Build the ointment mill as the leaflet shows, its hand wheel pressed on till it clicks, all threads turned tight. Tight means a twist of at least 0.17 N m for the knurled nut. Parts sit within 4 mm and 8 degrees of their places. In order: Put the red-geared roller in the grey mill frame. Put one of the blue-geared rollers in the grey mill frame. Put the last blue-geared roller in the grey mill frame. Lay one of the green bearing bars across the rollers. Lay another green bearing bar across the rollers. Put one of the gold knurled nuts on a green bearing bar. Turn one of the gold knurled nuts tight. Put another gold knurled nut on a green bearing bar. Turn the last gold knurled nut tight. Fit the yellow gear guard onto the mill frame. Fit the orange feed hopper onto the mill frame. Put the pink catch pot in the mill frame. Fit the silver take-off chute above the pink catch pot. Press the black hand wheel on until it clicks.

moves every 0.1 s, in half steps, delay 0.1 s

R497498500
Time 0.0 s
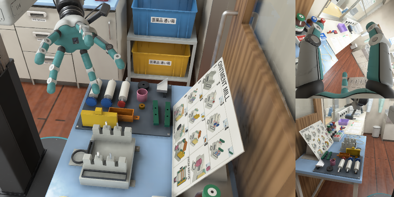C541 R466588374527529408404503473158t500410647i585472647m553573647r447573647l415472647e417475447

Ri502499499l498499499
Ri510497495l490497495
Ri519494489l481494489
Ri519494489l481494489
Ri516495489l484495489
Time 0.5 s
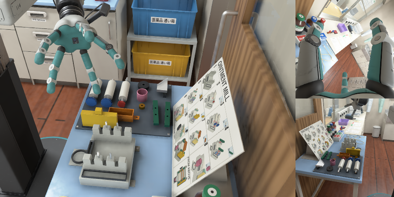C541 R466588374527529408404503473158t500410647i601467639m553573647r447573647l399467639e417475447

Ri512496490l488496490
hold
hold
R500500503501498502500
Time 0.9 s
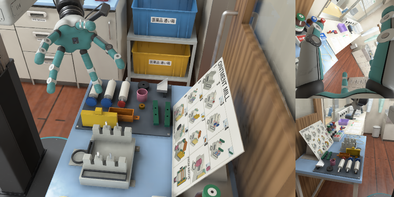C541 R466588374527529408404503473158t500410647i611464630m553573647r447573647l389464630e417475447

R509506518506486508500t500504500m498497500r502497500
R522516539511472514500t500507500m496494500r504494500
R533534560518458527500t500510500m494492500r506492500
R540554575522448536500t500511500m494491500r506491500
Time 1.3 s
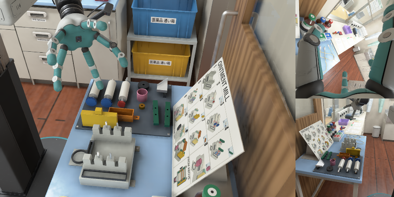C541 R471593381539540417411494456150t500417647i613463629m549567647r451567647l387463629e414473449

R541564584521442541500t500509500m494491500r506491500
R539570588521438544500t500507500m494491500r506491500
R535572589519436545500t500505500m493491500r507491500
R532574589517436545500t500505500m493491500r507491500
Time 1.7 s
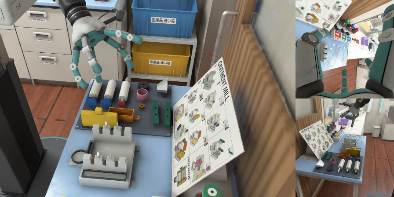C541 R480608401553565445443479421126t500427647i613463629m541556647r459556647l387463629e414472451

R527574588512436546500t500506500m493491500r507491500
R524570587509436546500t500507500m493491500r507491500
R521570587505434544500t500508500m493491500r507491500
R520568585503434543500t500508500m493491500r507491500
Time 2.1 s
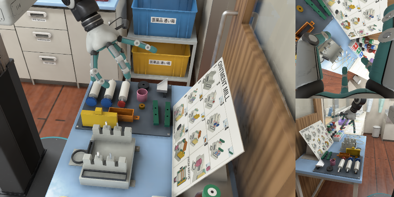C541 R485624420546584473493473404103t500435647i613463629m533546647r467546647l387463629e421476450

R516568584503434543500t500509500m493490500r507490500
R513566586503432540500t500509500m493490500r507490500
R509566584503432538500t500508500m493490500r507490500
R507564582504434535500t500509500m493490500r507490500
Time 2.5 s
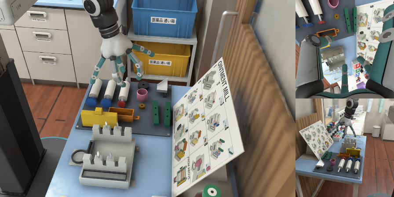C541 R487638437530595491542478412081t500444647i613463629m527537647r474537647l387463629e431482452

R507562585507436532500t500510500m497495500r503495500
R504562585509434531500t500511500m496495500r504495500
R500564583509434531500t500512500m497496500r503496500
R496566581507434530500t500512500
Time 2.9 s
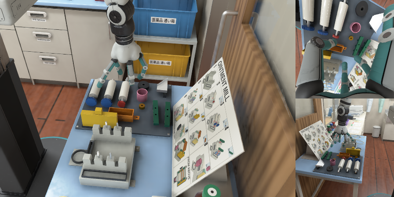C541 R488654457503600505585500447059t500458647i613463629m521528647r479528647l387463629e447497459

R492564576505438526500t500505499m497496499r503496499
R492560569501442524500t500512495i498501502m493490495r507490495l502501502
R492550552500454520500t500503500i500500501m500500499r500500499l500500501
R492540536501468514500m502502501r498502501
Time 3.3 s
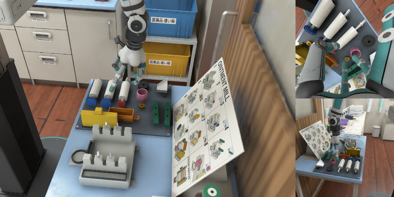C541 R486667472482598503598518487039t500470644i612464629m516521644r484521644l388464629e456512469

R493522518500484507500
Rr498503501
R498498497
Rm500501500
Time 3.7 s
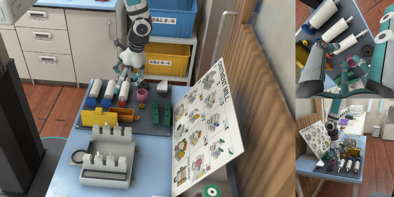C541 R485670474479598501598521494049t500467647i613463629m519526647r481526647l387463629e458515471

hold
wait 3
R498496497
hold
hold
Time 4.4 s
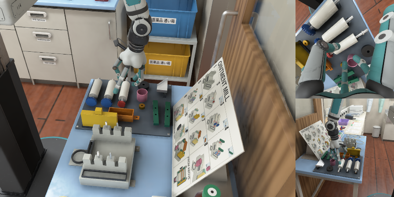C541 R485670474479598501598521494050t500467647i613463629m519527647r481527646l387463629e458515471

hold
R494520499
R490542500
R488554501
R488554501
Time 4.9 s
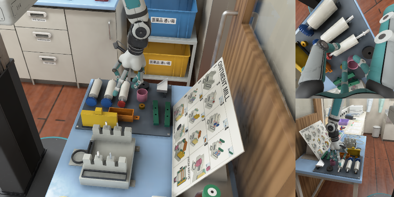C541 R484676474479598501598521493050t500467647i613463629m519527647r481527646l387463629e460521471

R487552500
R487544500
R492524499
hold
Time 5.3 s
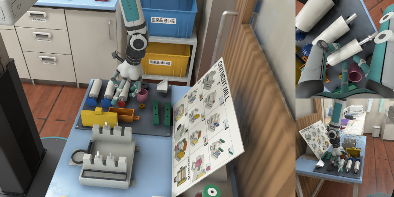C541 R482687475479598501598521494050t500467647i613463629m519527647r481527646l387463629e463529472

R499498498
hold
Rt500503500m499498500r501499500
Rt500506500m497495500r503496500
hold
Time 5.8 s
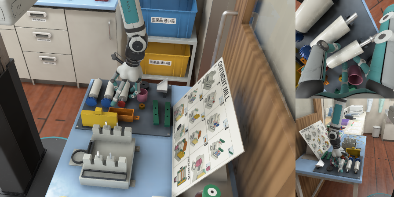C541 R482687475479598501598521494046t500470647i613463629m518525647r481526646l387463629e463529472

Rt500506500m497495500r503496500
R499498498m496495500r503496500
Rt500501499m498498499r503496500
Rt500500499m500500499r501498500
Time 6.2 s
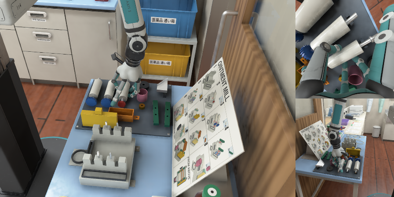C541 R482687475479598501598521493038t500473648i613463629m516522648r484522647l387463629e463529472

Rt500513494i499500501m494492495r505493496l501500501
Rt500524488i496501503m489484491r509487491l504501503
Rt500530483i494502506m486479487r513481487l506502506
R499494498i494502505m487478487r512480487l506502505
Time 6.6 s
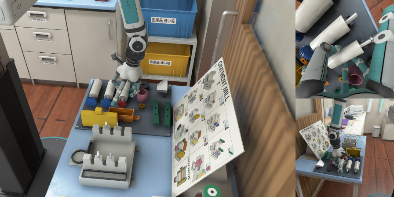C541 R482687475479598501598521494034t500476646i609464632m513521646r486521646l391464632e463529472

R496472495499500498500i494502505m488478487l506502505
R498450487498498494500i494502505m489478487l506502505
R494432459493494488500i494502505r511480488l506502505
R488424428488490481500i494502504l506502504
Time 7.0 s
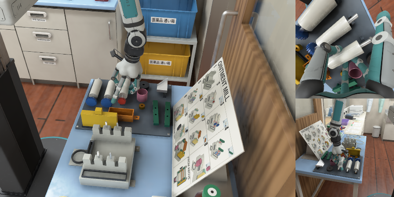C541 R482678471484599499599516495033t500476646i603466638m513521646r487521646l397466638e460519470

R486424402492490476500
R485432391499494473500
R484440386503498470500i497501502m490478488r510480488l503501502
R484444384501500469500i495502503l505502503
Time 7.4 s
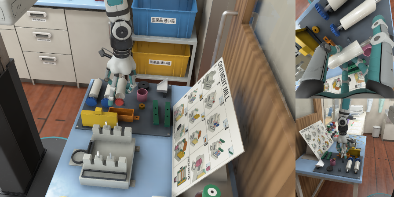C541 R480666452501600496600499499033t500476646i598468641m513521646r487521646l402468641e453506460

R485448381497500467500
R484450376493500468500
R486454372489500466500
R485460371486500465500i498501501m491477487r509479488l502501501
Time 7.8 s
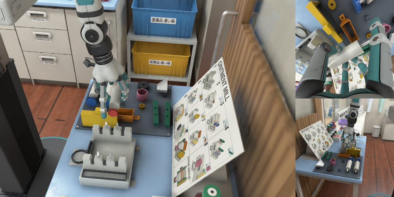C541 R478655426525597494597475500033t500476646i594470643m513521646r487521645l406470643e442496442

R484472376492504466500
R486482385501506464500
R487502397510504467500
R488520411514502472500
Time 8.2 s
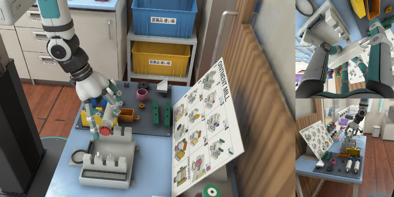C541 R476651398551585492586448498033t500476646i592470644m514520646r487521645l408470644e428498418

R491538442509502483500i498500500r508479488l502500500
R495544476505502494500
R498528497
R500508503i499501501m492477487l501500501
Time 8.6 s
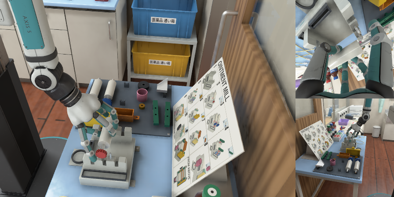C541 R475659390558582496581442494033t500475646i590471644m514520646r486520645l410471644e426508408

hold
R497496502
hold
hold
hold
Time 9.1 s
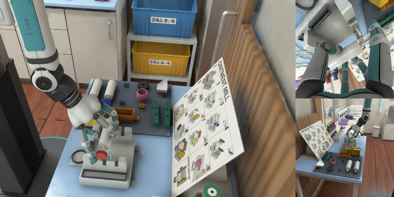C541 R475659390557582496581442494033t500475647i589471645m514520646r487520645l411471645e426508408

R498496504r507479488
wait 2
Rm493477488
hold
R498500501
R498510501502498499500
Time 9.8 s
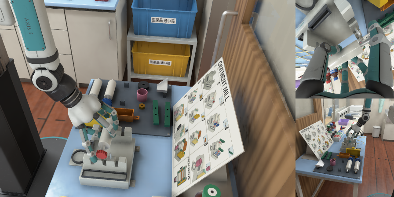C541 R475659391557582496581442494033t500475647i589471645m514520646r486520645l411471645e427508408

R498516501
R498518501m493477488r506479489
R498516501
R497516502
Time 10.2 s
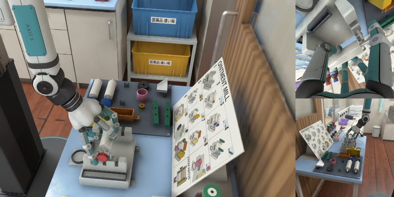C541 R475663390558581497581442494033t500475647i589471645m514520646r486520645l411471645e428512406

R496516501
R497520500500500500500
R498524501
R500524503m494477488r505479489
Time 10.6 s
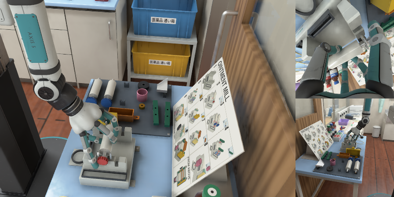C541 R475668390558582497581442494033t500475647i589471645m514520646r486520645l411471645e429517404

R498522504
R497518502
R496514501
R497510500
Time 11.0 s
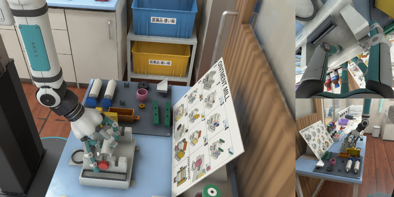C541 R475673391558582497581442494033t500475647i589471645m514520646r486520645l410471645e430521403

R498506501
hold
Rt500528482m495477488l501499500
hold
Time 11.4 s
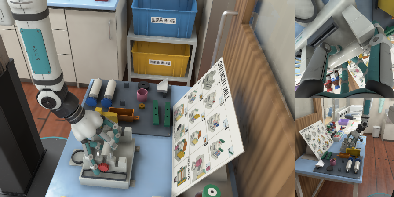C541 R475674390557582497582443494033t500475647i590473645m514520646r486520645l409472645e430522403

hold
R498496501500500500500
hold
hold
Ri499499500m496477489r504479490
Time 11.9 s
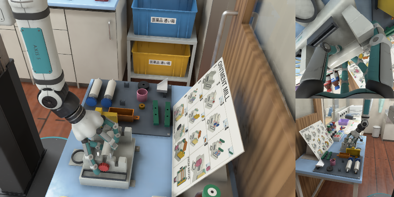C541 R475674390557582497582443494033t500475647i590472645m514519646r486520645l410472645e430522403

R497500502t500518490m497486494r503487494l501500500
Rt500503499i500499500m499498499r500498499l501500500
R497500502500500497500t500500499i501500500m500501500r500501500l500499500
Rt500500499r499501500l500499500
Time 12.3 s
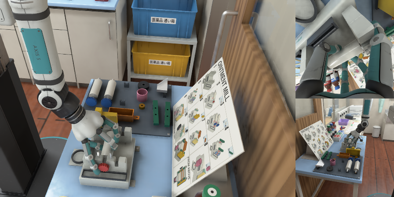C541 R475675391557582497582443494035t500472647i591472645m514520646r486520645l410472645e430522403

Rt500501499i499500500m501501500r499501500
Rt500500499m501501500r499501500
R494490502t500498500m503503500r497503500
R482468503t500495499i507495496m505505500r496505500l492495496
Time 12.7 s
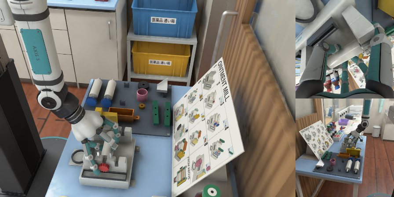C541 R475674391557582497582442494039t500471647i590473645m515522646r485522645l409472645e430522403

R474444512500500500500t500495500i517492489r496505501l490494494
R473424533501500504500t500497500m502503500r497503501l483493489
R470422560500500507500i514495490
R468438587500500510500t500501500i509497493l490497492
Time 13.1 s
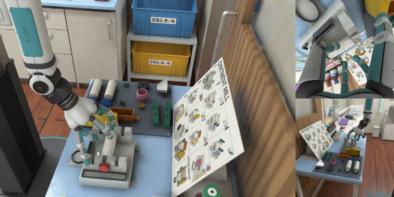C541 R469660397555583497583445494049t500466647i606466635m519526646r481526646l394465635e426507409

R464462605501500514500i506498495l495499495
R466484614502500516500i504499497
R466500617502500516500l497499498
R466510617501500514500m500501500l498499498
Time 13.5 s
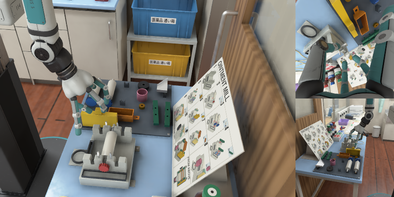C541 R461656421545589498589455493049t500467647i612464630m519526646r481526646l393465634e432498423

R469516614501500514500l496499497
R471522607501498514500i501499498l496499496
R473526603501498514500i502499498
R475528597501500514500l498499498
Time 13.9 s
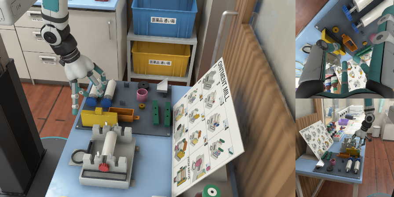C541 R455661444536593498593464494049t500467647i610464631m519527646r481526646l390464632e445501440

R476530591501500512500i503499497
R477532588501500512500i501500499l497499497
R479534584501500512500
R482536579501500512500i501500499
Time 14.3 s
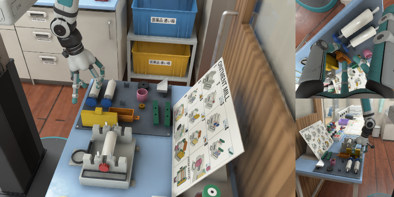C541 R450668463527596498596473493049t500467647i611464631m519527646r481526646l389464631e454508463

R485538569502500509500l498499498
R490538553502498506500i503499497l497499497
R493530533502498506500
R495514514
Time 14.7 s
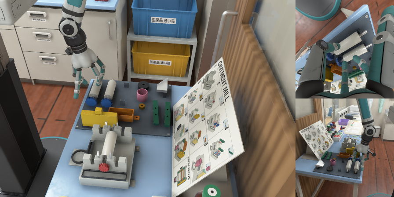C541 R448676475521598498598479494049t500467647i611464631m519527646r481526646l388464630e457515480

hold
hold
hold
hold
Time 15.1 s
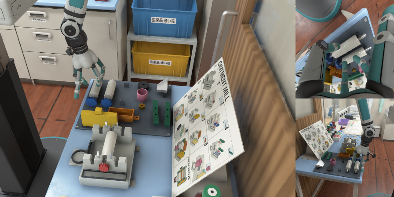C541 R448676476521598499598479494049t500467647i612464630m519527646r481526646l388464630e457516480

hold
R499500496
hold
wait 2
R503518498
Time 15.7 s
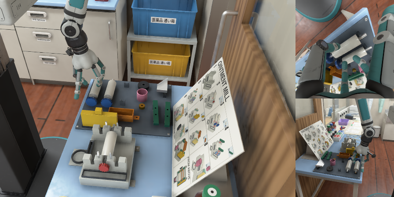C541 R448676475521598499598479494049t500467647i612464630m519527646r481526646l388464630e458516479

R509538498
R510544497
R508538497
R502524499
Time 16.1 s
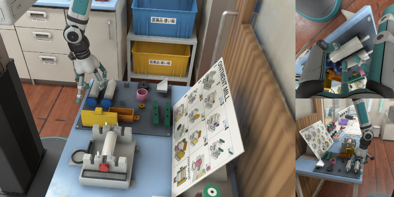C541 R450684475520598499598480494049t500467647i612464630m519527646r481526646l388464630e461525479

hold
R499498498
hold
Rt500502500i501500499m500499500r501499500l499500499
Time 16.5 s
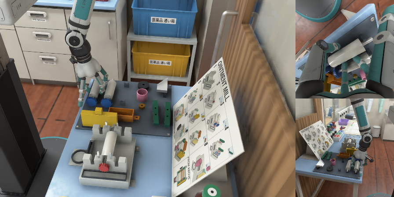C541 R450686475521598499598479494049t500467647i612464630m519527646r481526646l388464630e461526479

Rt500505500m498497500r503497500
hold
Rt500505500m498497500r503496500
Rt500505500i502499498m498497500r502496500
